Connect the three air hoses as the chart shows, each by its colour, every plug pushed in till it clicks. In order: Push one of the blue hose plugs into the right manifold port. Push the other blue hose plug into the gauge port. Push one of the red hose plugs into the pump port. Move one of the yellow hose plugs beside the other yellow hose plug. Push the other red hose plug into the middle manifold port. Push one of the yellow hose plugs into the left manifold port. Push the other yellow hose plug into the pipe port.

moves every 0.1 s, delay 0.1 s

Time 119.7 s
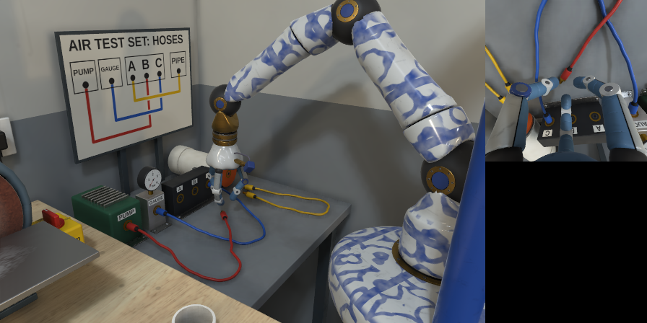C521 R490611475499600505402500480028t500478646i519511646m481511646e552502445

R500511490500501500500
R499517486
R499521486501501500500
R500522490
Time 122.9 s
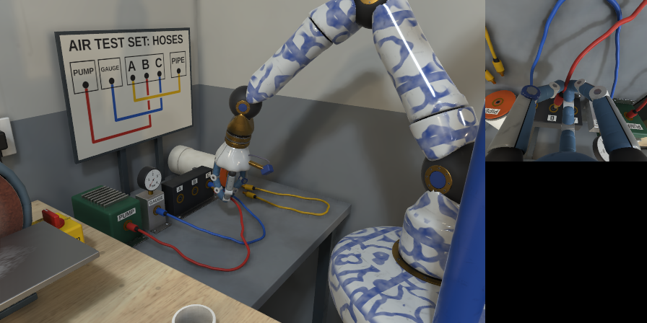C521 R491608472482597514419493441001t500489647i508504646m499506646e561495441

R496506510499479492500
R495507509499484494500e496519520
R493509510499489496500
R492509509500493497500
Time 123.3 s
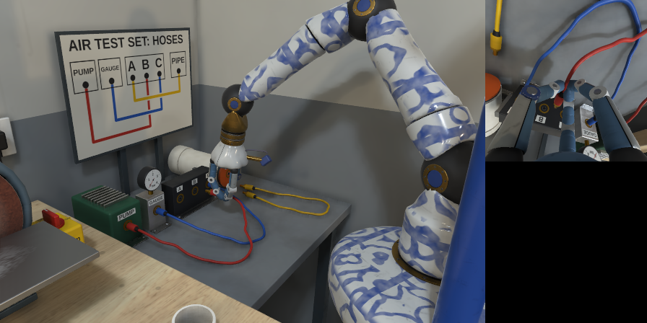C521 R490610476488599508441500419001t500489647i508504646m499506646e561502450

R493508506500497499500
R495505503
hold
hold
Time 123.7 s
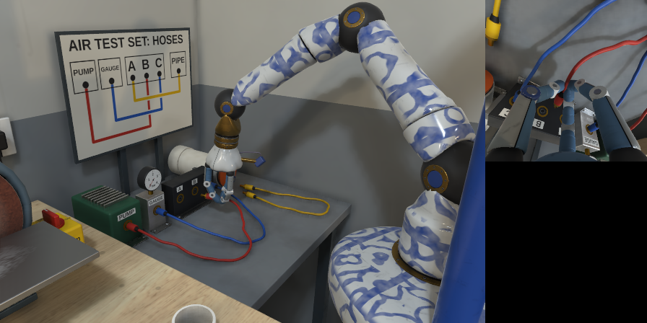C521 R487614479490599507446500416001t500489647i508504646m499506646e558507453

hold
hold
hold
R500500500500504501500
R500501500500509502500
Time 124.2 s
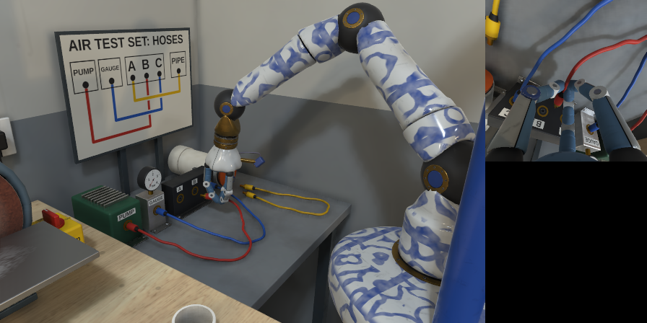C521 R487614479490599507446501416001t500489647i508504646m499506646e558507453

R501502501500513503500
R500502501500514503500t500520489i477487483m520483482
R500501500500511502500
R500501499500508502500t500524485i473485478m524481477
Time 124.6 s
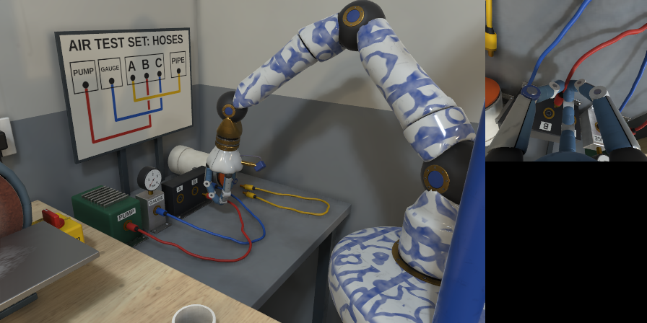C521 R487615480488599509431498428001t500490647i508504646m499506646e557505451

Rt500523486i473485479m523481478
Rt500518490i479488485m518484484
hold
hold
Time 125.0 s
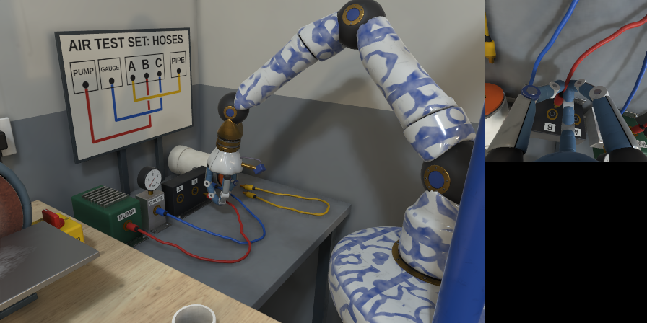C521 R487615480487599510428497431001t500489647i508504646m499506646e557505451

hold
R497499503
R494499505
R491500506
R491500506
